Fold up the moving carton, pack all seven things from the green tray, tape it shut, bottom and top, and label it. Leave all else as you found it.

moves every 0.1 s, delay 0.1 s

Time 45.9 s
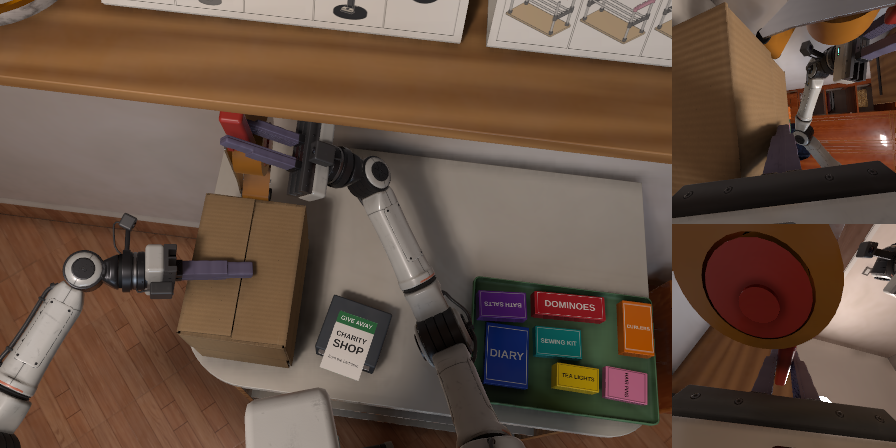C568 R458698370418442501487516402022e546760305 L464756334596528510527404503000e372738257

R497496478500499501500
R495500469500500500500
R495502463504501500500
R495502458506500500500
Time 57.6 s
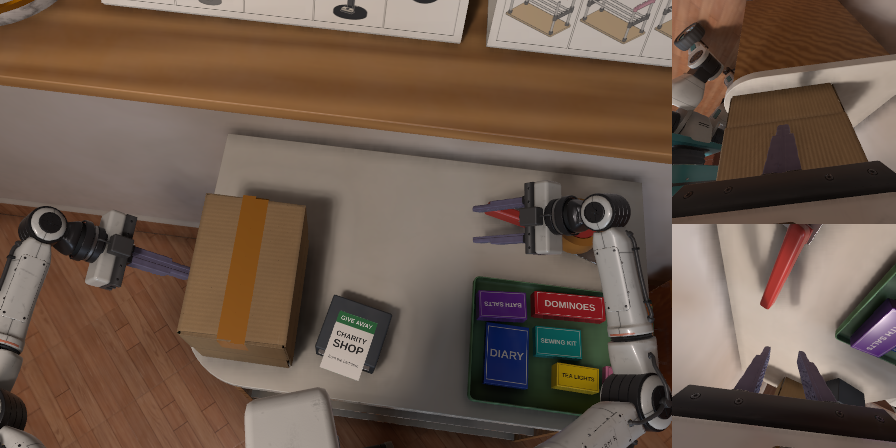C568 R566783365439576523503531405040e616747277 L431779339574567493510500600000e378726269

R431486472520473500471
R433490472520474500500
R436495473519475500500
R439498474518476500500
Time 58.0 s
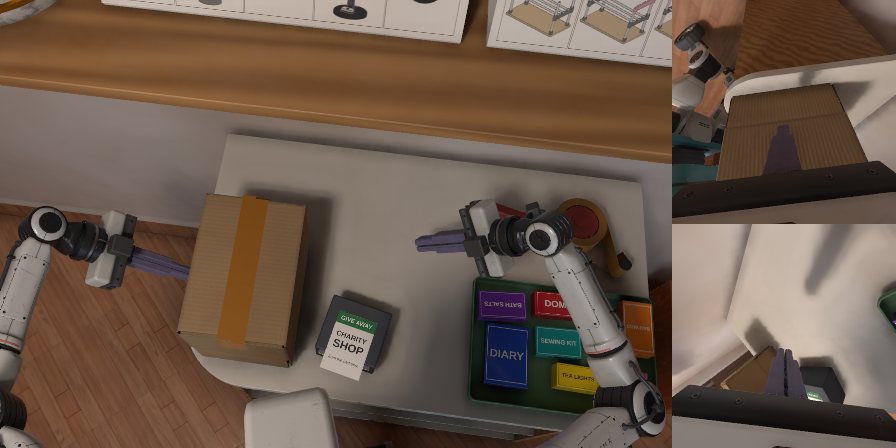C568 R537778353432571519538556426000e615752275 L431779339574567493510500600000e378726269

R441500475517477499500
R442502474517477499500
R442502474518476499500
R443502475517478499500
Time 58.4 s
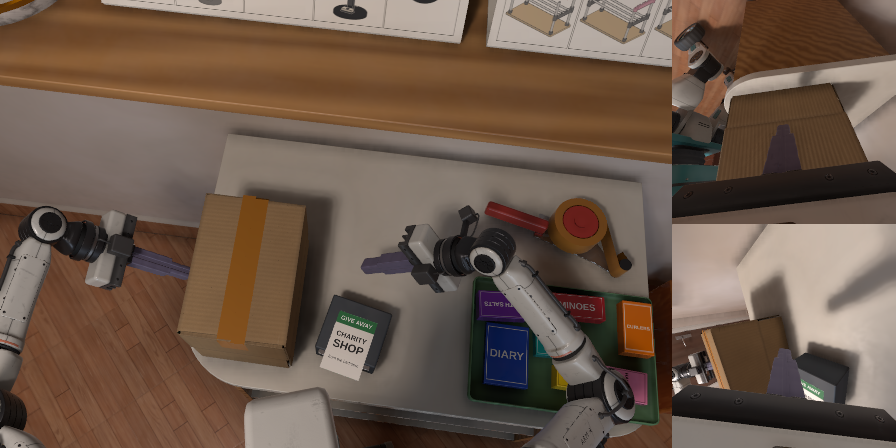C568 R511778341428568513560570461000e607759280 L431779339574567493510500600000e377726269

R447502479514481500500
R457501485511486500500
R475500492506492500500
R490500496502497500500
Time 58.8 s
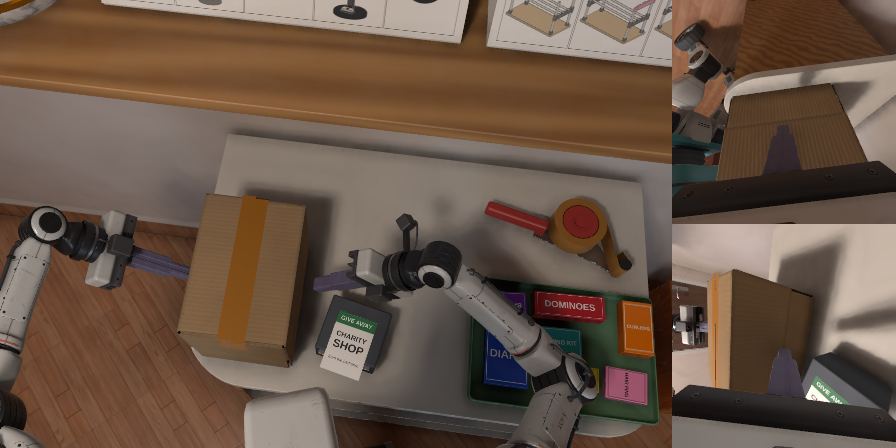C568 R490779333426567508566574492000e595765287 L431779339574567493510500600000e377726269

R498501499
hold
R500500500
hold
R498500500 L501500500
R492500500 L506500499500501500500e501496502
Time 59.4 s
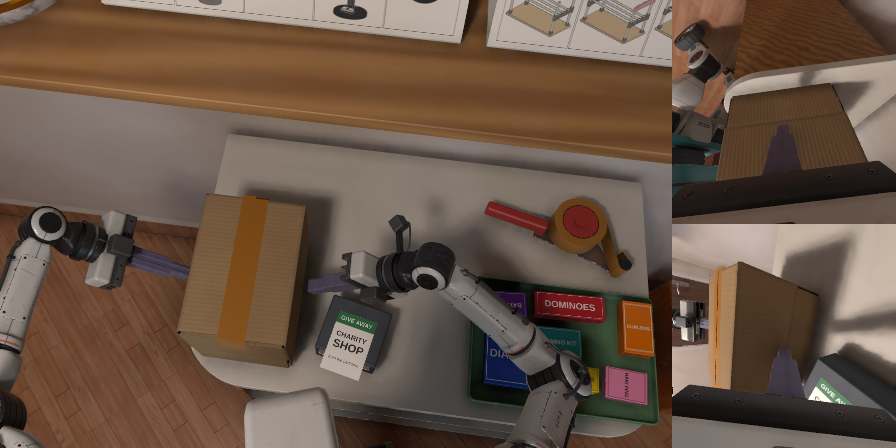C568 R489779333426567507567574493000e594765288 L431779339574567493510500600000e377726269

R487500500500501500500 L511500498
R489500501 L511500499
R492500500 L507500499
R495499501 L505499500
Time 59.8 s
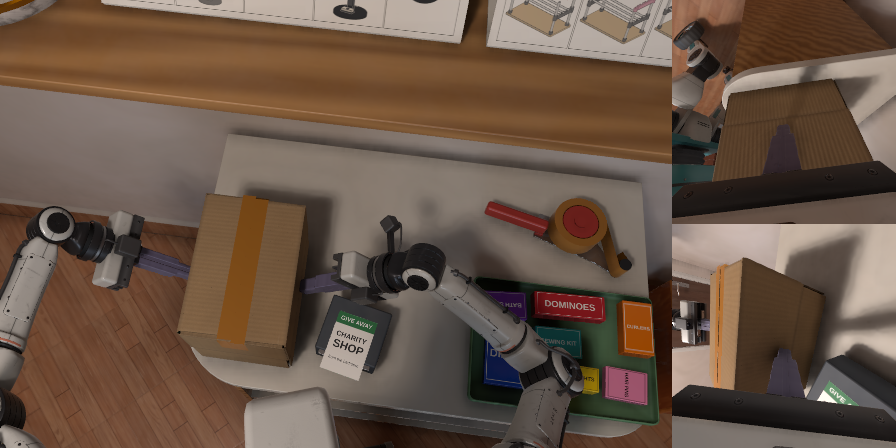C568 R484779333426567508567574493000e590766290 L434779339574567492511500599000e378725270

R495497500 L507496500
R495490500 L507490499
R495482500501499501500 L506483498501500499500
R495477500505498501500 L506478497505500498500
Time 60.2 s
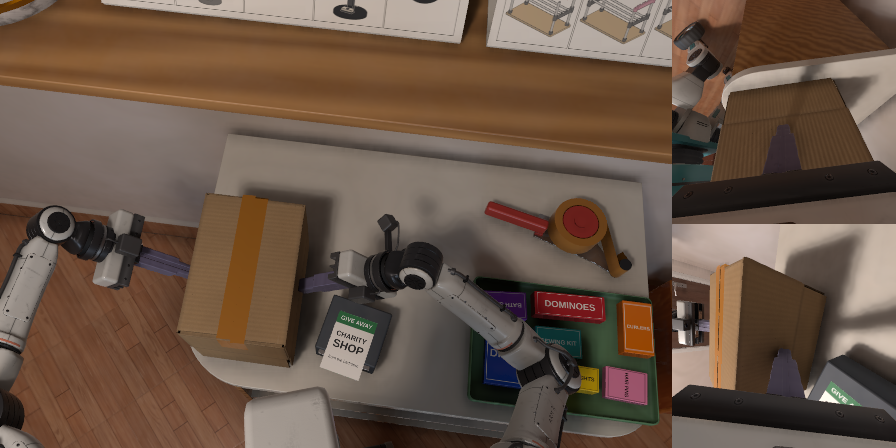C568 R484778333427568508568573492000e590765291 L434777339573568493510500600000e377724269

R495475499509497501500 L506476495509499497500
R495475498514496502500 L506476493513498496500
R495476498519495503500 L506477491518497495500
R495480498524493505500 L507480489523497494500
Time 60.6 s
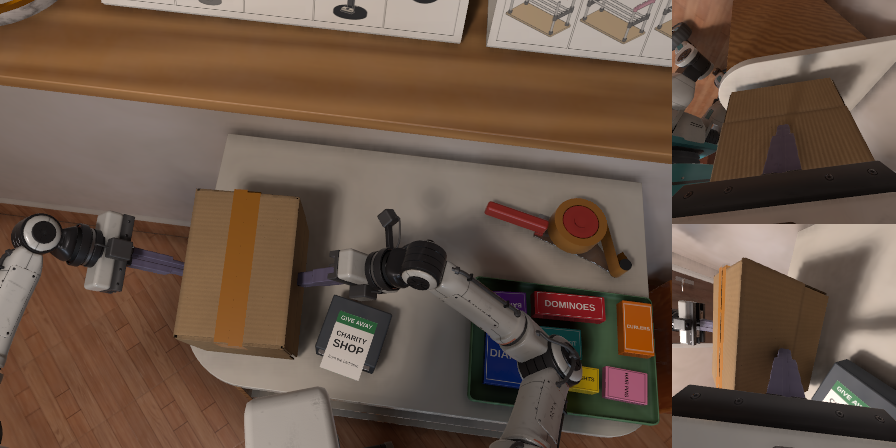C568 R484768333427567514568573504000e590762294 L434768337574567503507488599000e371721261

R494483498527491507500 L507483487527497492500
R494487498530489510500 L507487486530499490500
R494490497531487512500 L508490486532501489500
R493492496531484514500 L508493487532504489500e494510465
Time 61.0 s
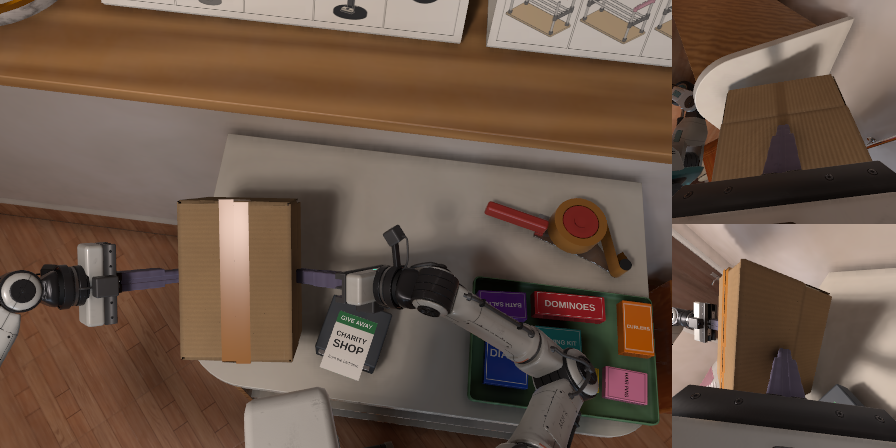C568 R484761333419552528559570541000e597764286 L434761333579552531499451587000e361724239

R493494496530483514500e521499477 L508495489531507490500
R494497497525484512500 L509498492527508492500
R495499498521486510500 L509499494523509494500e504523501
R494499499520486510500e480529486 L509499494522510495500e507529505
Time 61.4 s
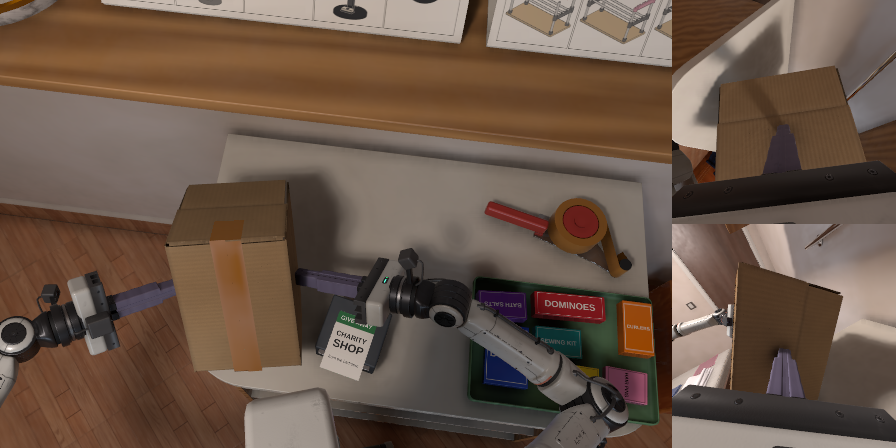C568 R483760332406525524534552578000e606764276 L434759328587525542495418557000e360729228

R494499498523483510500e459543486 L509499494525514495500e511537512
R494500496526480510500e453537496 L509499495528517496500e518545521
R493499496529478510500e458520513 L508500496530518499500e523547528
R494499496531476508500 L508501497532518502500e524537533
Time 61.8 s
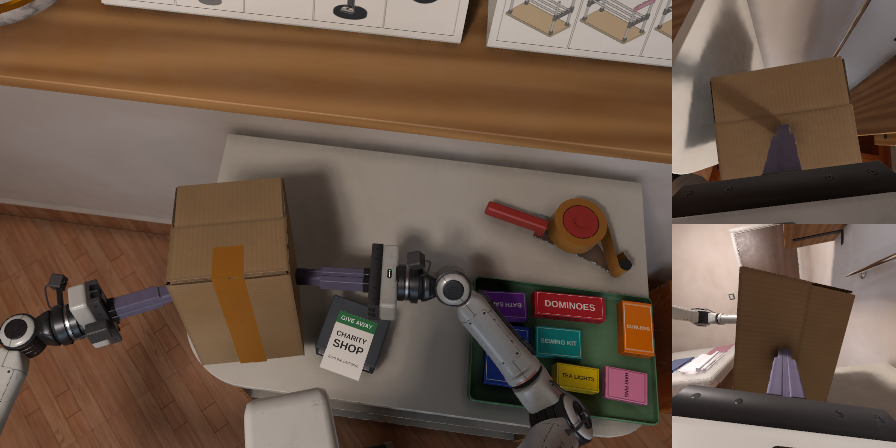C568 R482760332400506505507524597000e593777271 L435759326595505530498403525000e364744232

R495499496532476505500 L507501498533516504500e521522533
R496500496532477502500 L506501500533513505500e516510530
R497502495533479499500 L505503502532514507500
R498504496533482496500 L505506503532518510500
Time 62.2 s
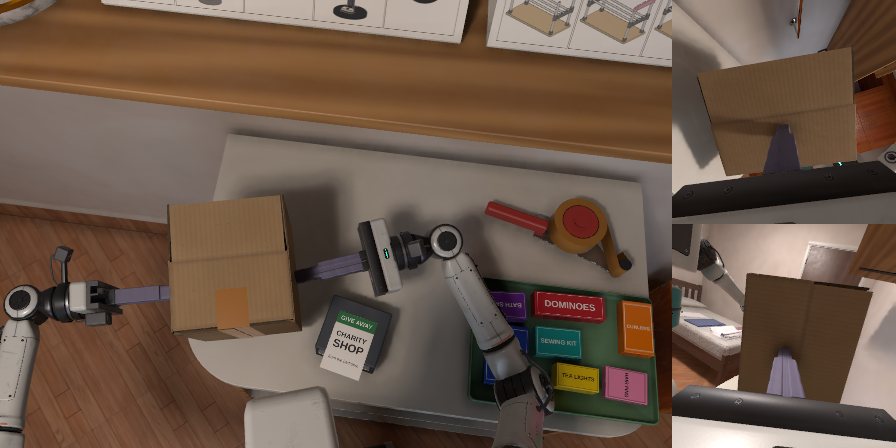C568 R482760331404504472472478593000e580776285 L435760325600501508503403477000e373754245

R498507497533485493500 L505508504532521513500
R498509498533488492500 L505510505531523515500
R498512498533492491500 L504512507531523518500
R498516498533496491500 L505516509532521519500
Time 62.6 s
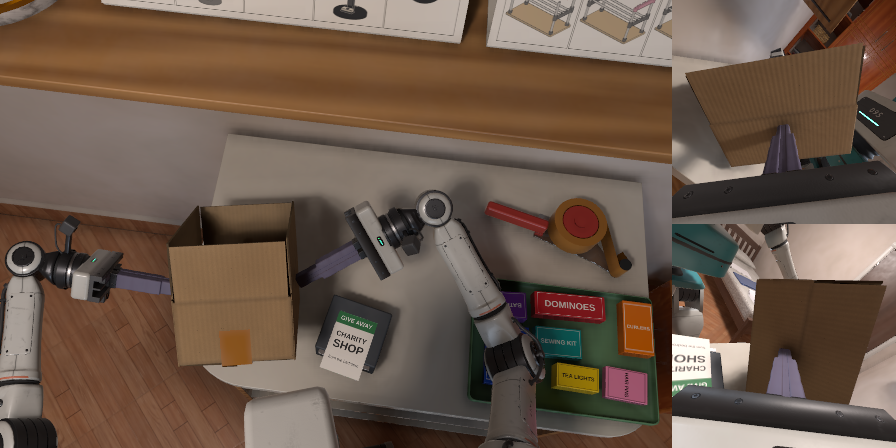C568 R483763330414531459449442564000e577767297 L435763327597520484505425434000e381749264

R497518497532499491500 L505519510531518518500e508482518
R496520498529501492500 L505521510529515516500e501489506
R496523498526503494500 L505523510528512512500e496498497
R495524499524504496500 L506525509526509508500
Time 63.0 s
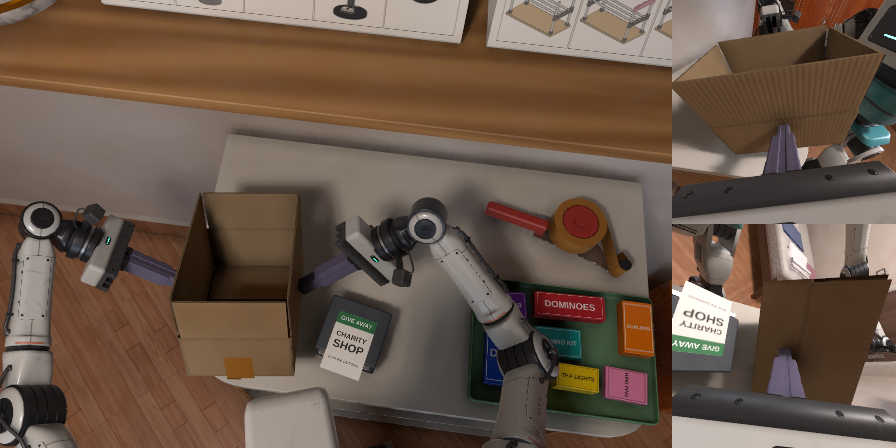C568 R484771330423559478437429531000e582765296 L434771331581554476499461408000e385741272

R495523498521504498500 L506525508522507504500
R495521498517503499500 L506523506517505501500
R495518499511502500500 L507519504512503500500
R495514499507502501500 L506515502508502499500
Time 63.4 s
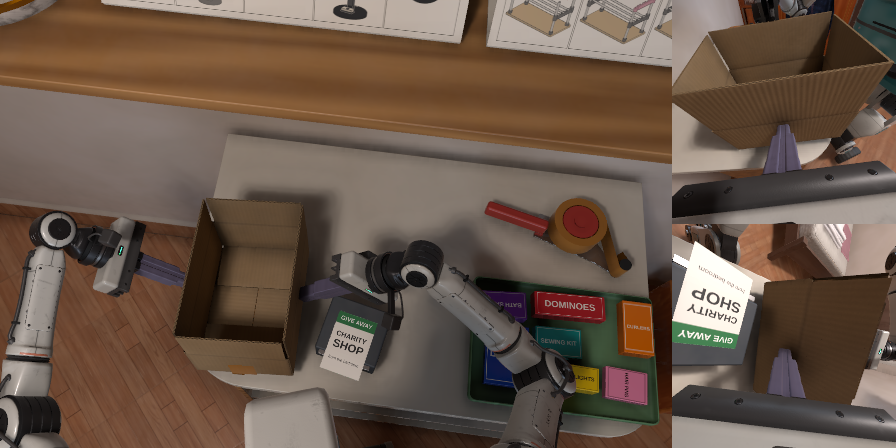C568 R484782330426568503433427512000e589769288 L434781335573567488491492401000e382745268

R495510499504501501500 L506511501505502498500
R495508499 L506509500
R495504500 L506506500
R496502499 L506503500
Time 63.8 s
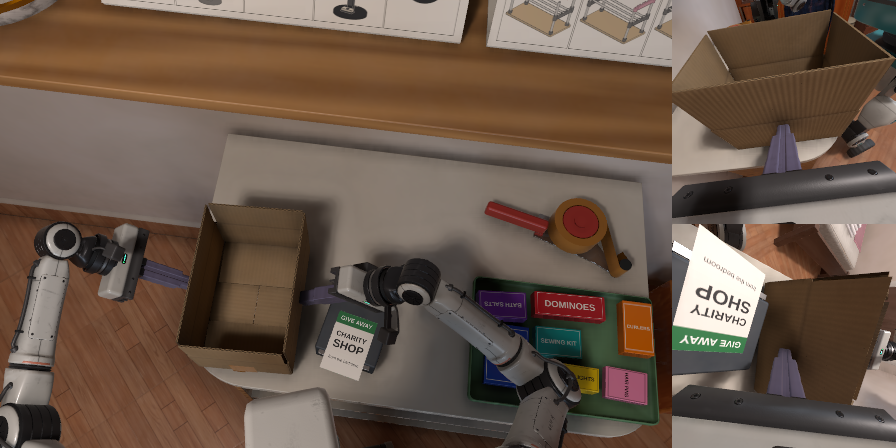C568 R484787330427568509432427508000e590771285 L434787335573568492489500401000e382747266

R501502499 L501501500
R508501498 L494500501
R510501498 L491500501
R507500499 L493500501
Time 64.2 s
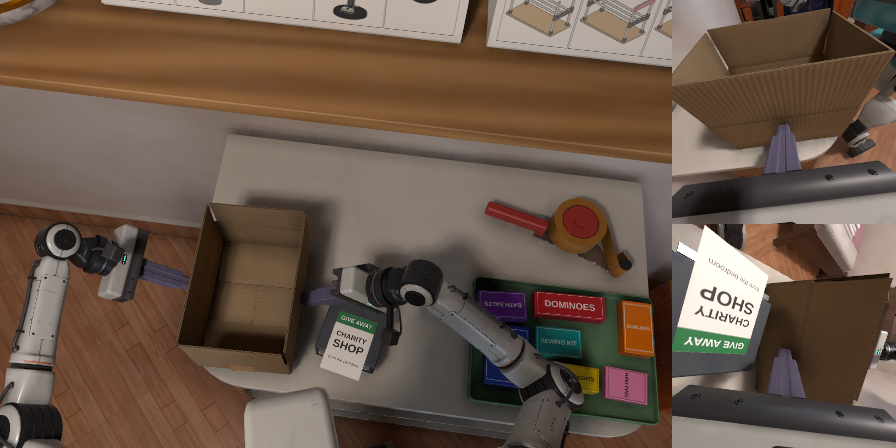C568 R485787329426567508433426508000e592770283 L433787336574567491488500401000e382747266

hold
R501500500
hold
hold
hold
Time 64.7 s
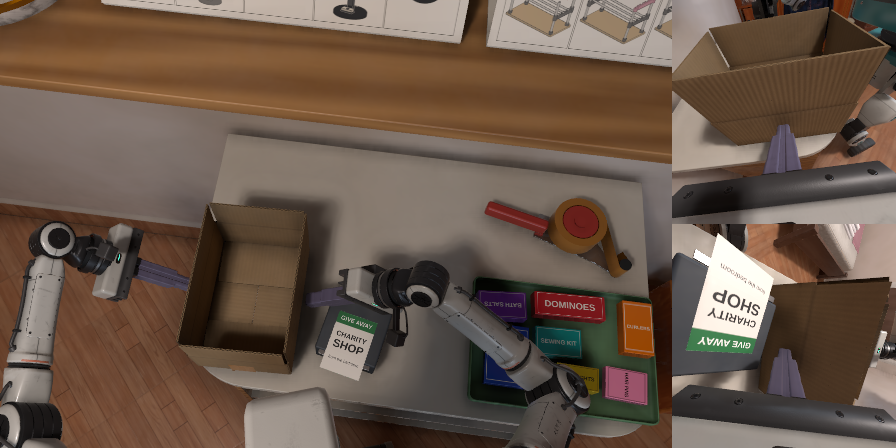C568 R487787329426567508433426508000e594770282 L432787336574567492488500401000e382747266

R500497500e501496500 L500497500e499495500
R500490500e501489500 L500490500e499488500
R500481500e500482500 L500481500e499481500
R500476500e500478501 L500476500e499478500
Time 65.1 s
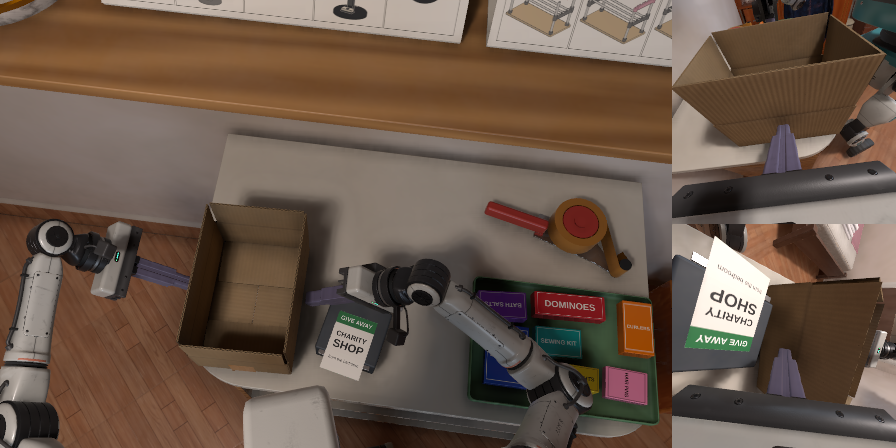C568 R487784329426567508433426508000e594768283 L432784336574567491488500401000e382745267

R500474500e500477502 L500474500e499478500
R500477500e500479501 L500477500e500479500
R500480500e500480500 L500479500e500480500
R500485500e500482498 L500484500e500481500
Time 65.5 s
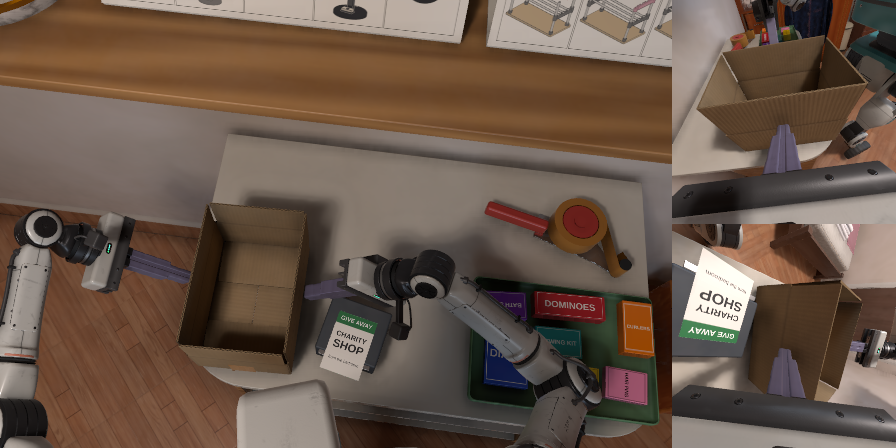C568 R487773329426567508433426508000e594758283 L431773336574567492488500401000e382735267

R500492500e501487497 L500492500e501487500
hold
hold
hold
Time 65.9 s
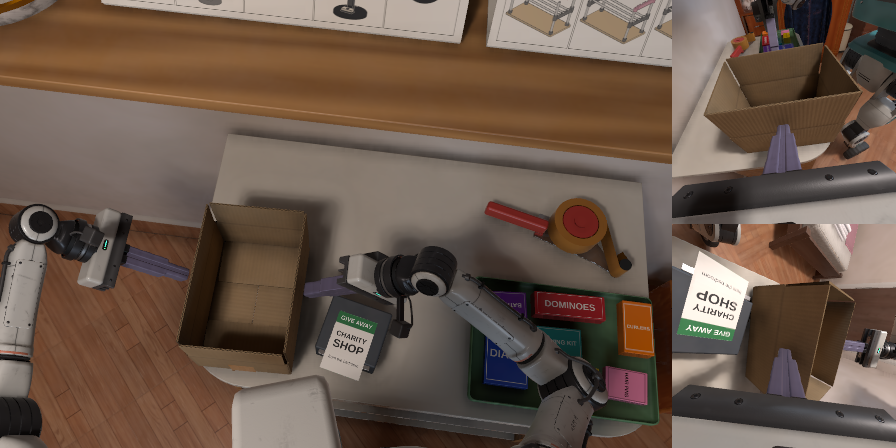C568 R487771329426567508433426508000e594753283 L431770336574567491488500401000e382729267

hold
R498479501499500489500 L503479499501500512500
R495460501497500477500 L506460498502500524500
R487459503497500470500 L514459496503500530500
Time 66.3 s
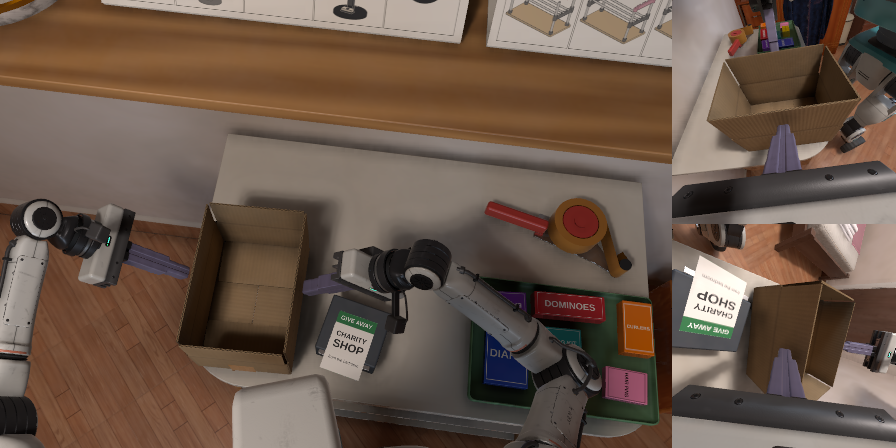C568 R486764329434575507426433509000e592751287 L433764336565575492488500401000e381728267

R478472505497500469500 L523473495503499531500
R475494505498500476500e440459537 L527496495502500523500
R478519504499500487500e468481514 L524521496501500512500
R491524502e492500501 L511524498
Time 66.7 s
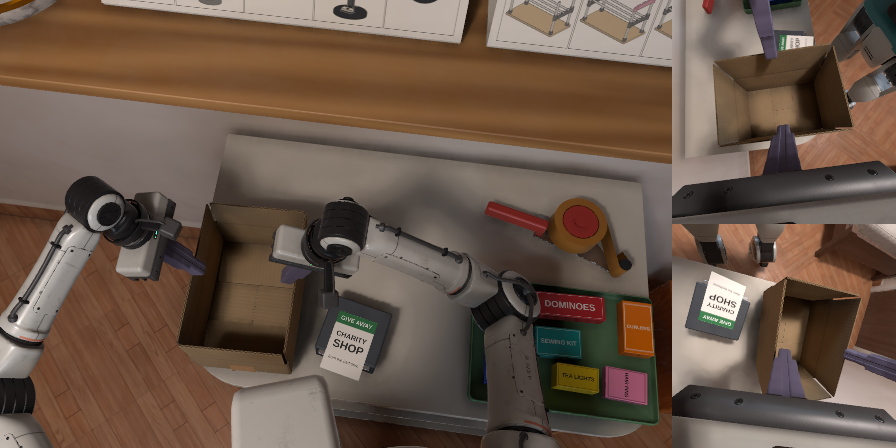C568 R478757331467594504406467511000e565731312 L442757334532595496489500401000e384717274

R505511500500500500500e508503498 L495511500500500500500
R516502498e516503497 L484502502
R520501498 L481501502
R521504498 L479504502
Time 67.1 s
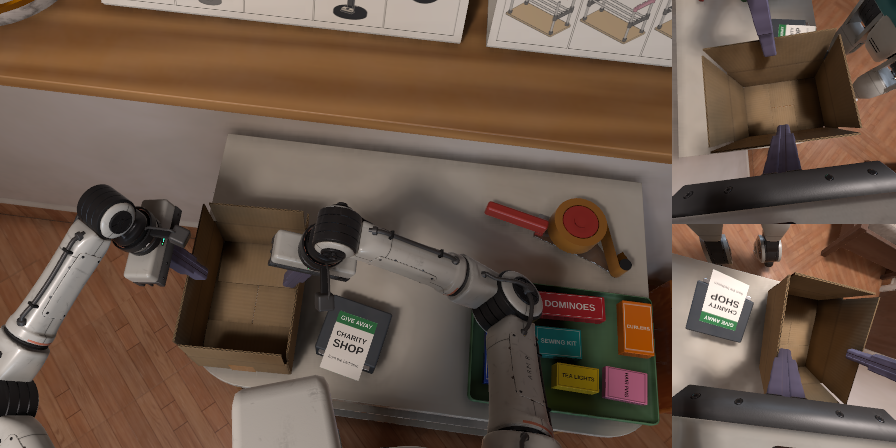C568 R480762331469595504406469511000e565731312 L440762334531595497489500401000e384719273

R520506498 L479506502
R518507498500500499500 L482507502
R515507499 L485507501
R505504500 L494504500
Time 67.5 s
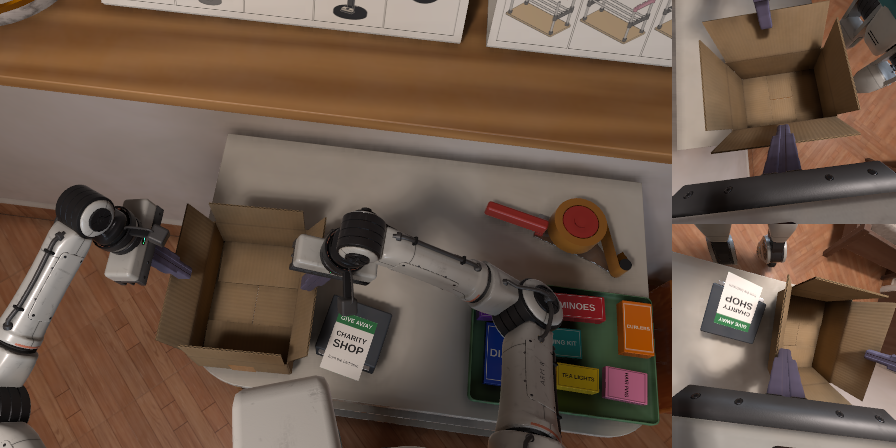C568 R488764330468595504406468511000e573733309 L432764335532595496489500401000e381719271

R493498501 L505498499
R485493502 L514493499
R482490502 L517489499
R488483502e488486508 L512482499
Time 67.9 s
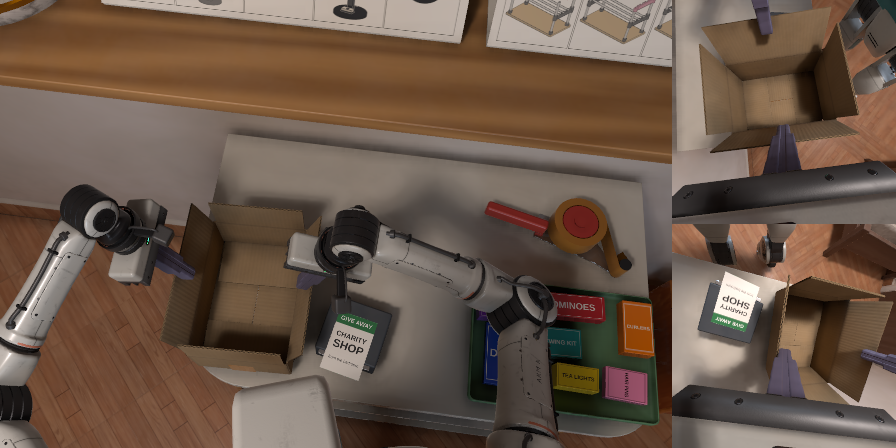C568 R484762330469595504406469511000e571732310 L436762334531595496489500401000e382719272

R498476500500500500540e498477509 L504476499
R517475498499505499540e519472506 L495474497496492499500
R539477495498513499540e538472500 L489476494490481498500e495484498
R556484493497519498540e552476490 L484483491485472497500e489482493
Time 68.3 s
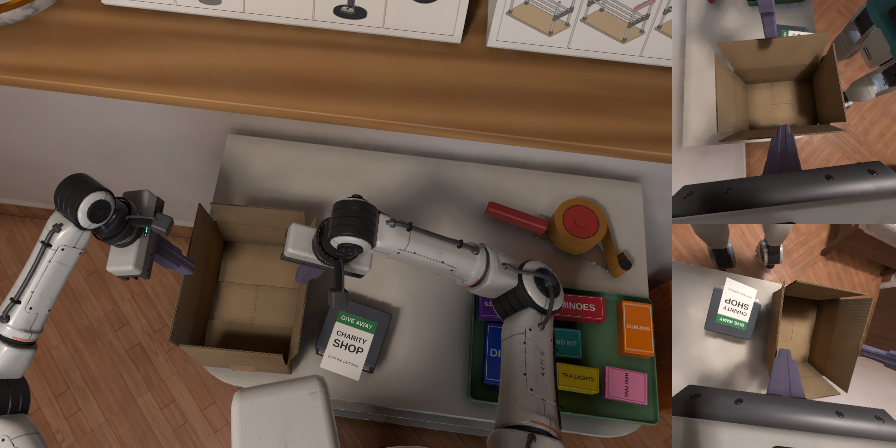C568 R487753330470595505406470517003e571724313 L436752333532595495498496400000e383715274

R564493491496522497540e556485481 L481491489481465496500e487490489
R567499490495523497540 L478497489480461495500e486498485
R569501490495523496540 L477500488479460496500
R570500490495523496540 L479501489479460496500
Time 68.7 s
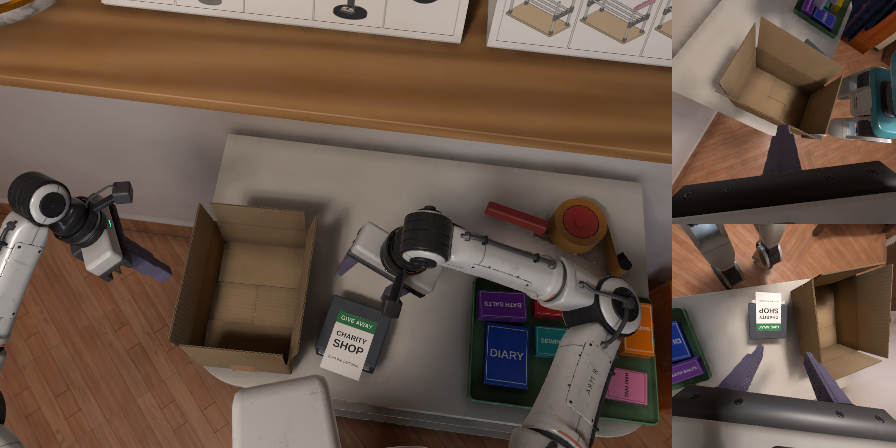C568 R515750326476597509416475548085e595716306 L427749329542590489547468418000e377711269

R569500490495523496533 L481501490480460496500
R569501490495524496500 L481501491480460496500
R569502490495524496500 L481502492479461496500
R570503490495523496500 L486502494485473497500
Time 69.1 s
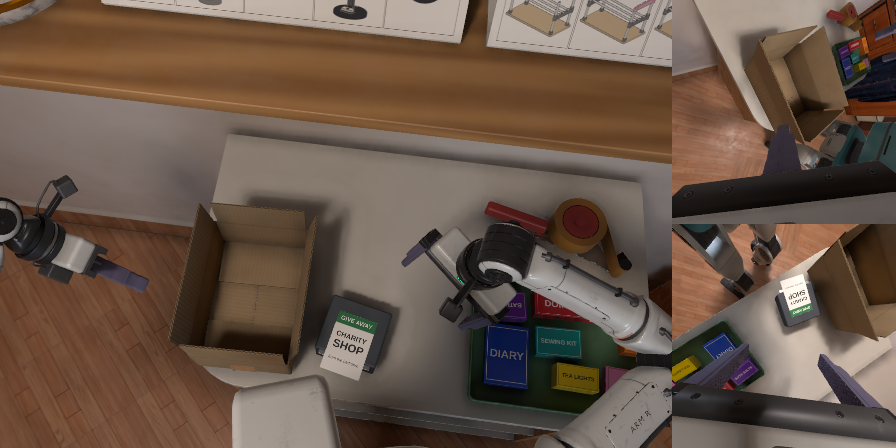C568 R545750321484598509437483576128e616712287 L418749324554584492579446472000e371712260

R569505490495523496500 L494501498494488498500
R569506490495523496500
R569506490496523496500
R568506489496523496500
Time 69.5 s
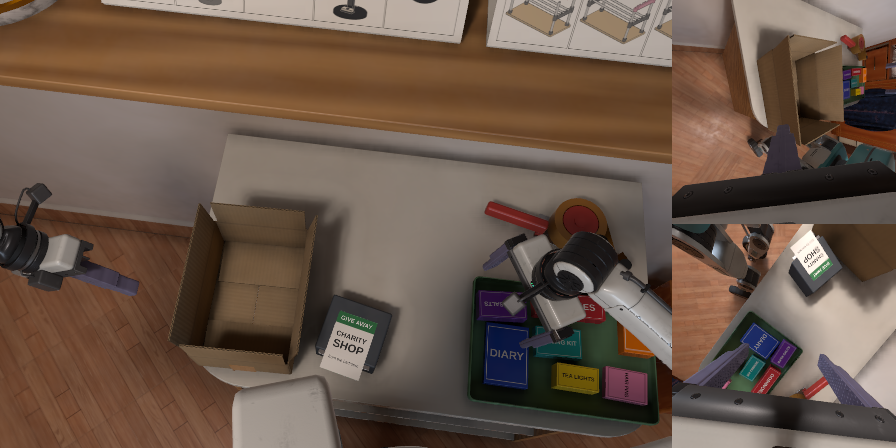C568 R575752317491599506467491594128e630699260 L416750323557582494581442492000e368713255

R568506489496523496500
R566506490496523497500
R563506490496522497500
R545504493497515497500e499495486
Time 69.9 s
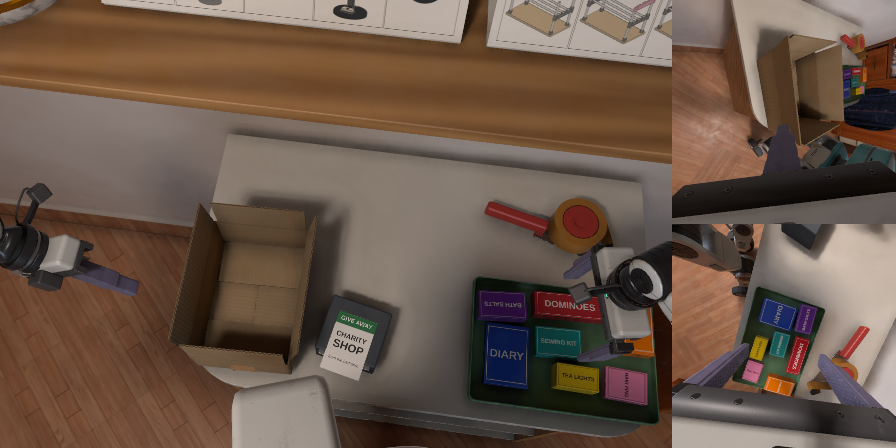C568 R605755312497600502501498600128e631686241 L416750323557582494581442491000e368713255

R522502496498507498500e500500496
R507501499
hold
hold
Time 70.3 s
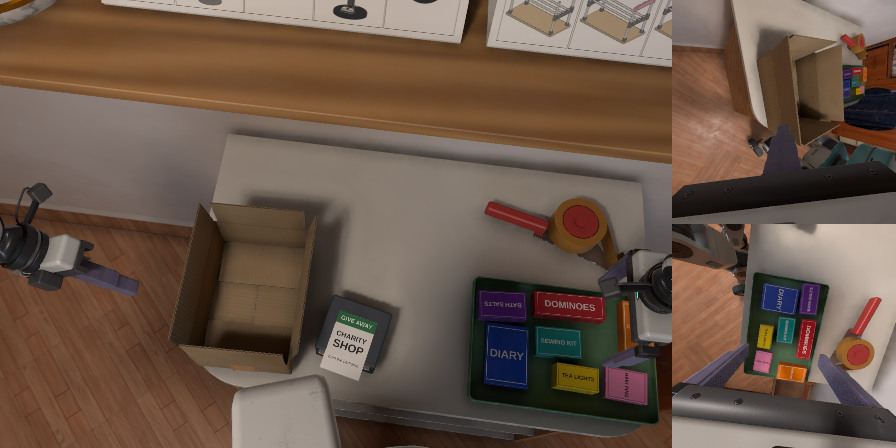C568 R614755311499600500511500599128e630684237 L416750323557582494581442491000e369713255

R501515493500483499462
R502531486500466499500
R502537483501460500500
R502536484501460500500
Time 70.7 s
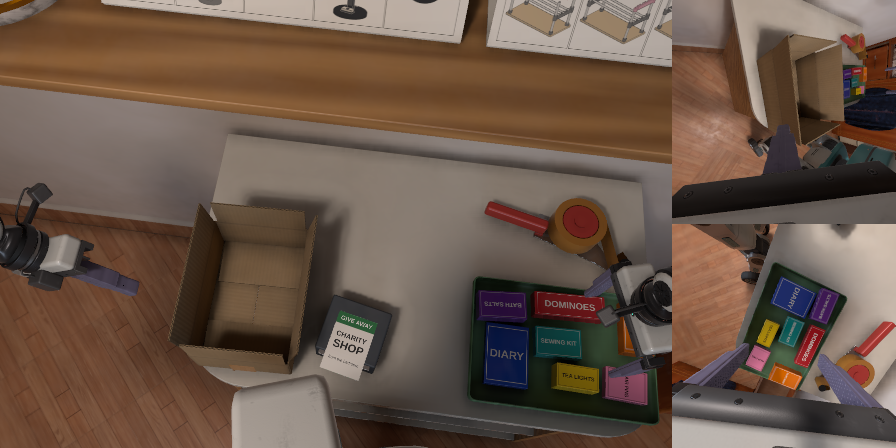C568 R614764307500600500479500598128e630683235 L416750323557582494581442491000e369713255

R502536485500460500500
R502537486500459500500
R502538487500459500500
R501538488500460500500
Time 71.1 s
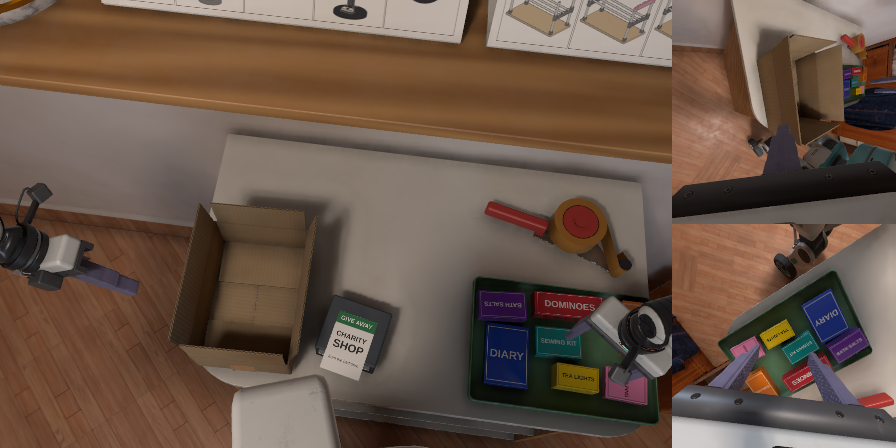C568 R615781300500600500426500568090e630682233 L416750323557582494581442491000e369713255

R501537488500461500500e502506506
R502532490500464500500e502507505
R501520494500477500500
R500509497500491500500
